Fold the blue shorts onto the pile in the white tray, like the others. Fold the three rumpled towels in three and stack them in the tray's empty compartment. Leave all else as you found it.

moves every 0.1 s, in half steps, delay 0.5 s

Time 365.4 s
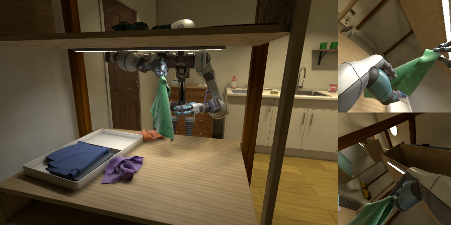C516 R490524523524557422556426463000t520545652i530564655m506563655e383495656 L511574533402510520520500598042t521474653i530411655m506411654e611607649

hold
hold
hold
hold
hold
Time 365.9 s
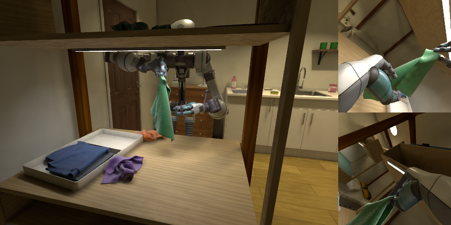C516 R490524523524557422556426463000t520545652i530564655m506563655e383495656 L511574533402510520520500598042t521474653i530411655m506411654e611607649

hold
hold
hold
hold
hold
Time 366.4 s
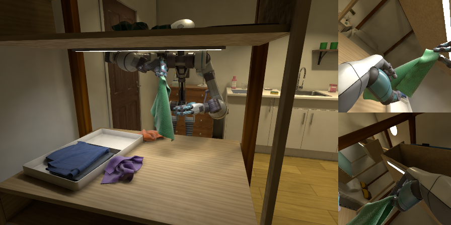C516 R490524523524557422556426463000t520545652i530564655m506563655e383495656 L511574533402510520520500598042t521474653i530411655m506411654e611607649

hold
hold
hold
hold
hold
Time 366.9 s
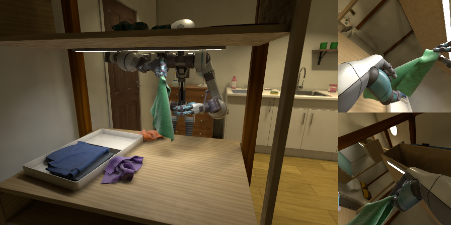C516 R490524523524557422556426463000t520545652i530564655m506563655e383495656 L511574533402510520520500598042t521474653i530411655m506411654e611607649

hold
hold
hold
L482502498
L463502496500502497500
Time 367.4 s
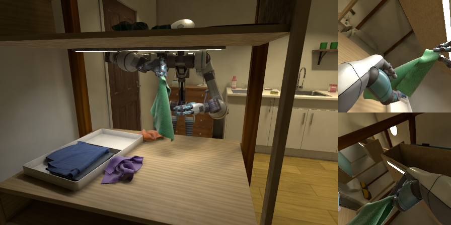C516 R490524523524557422556426463000t520545652i530564655m506563655e383495656 L511574533402510520520500598042t521474653i530411655m506411654e611607649

L453502497
L456502500
L457506507
L458504511
L458500514
L461500514
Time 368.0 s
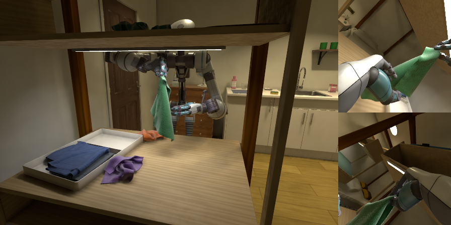C516 R490524523524557422556426463000t520545652i530564655m506563655e383495656 L506574533403511521521500598042t521474653i530411655m506411654e609607648

L474502510
hold
hold
hold
hold
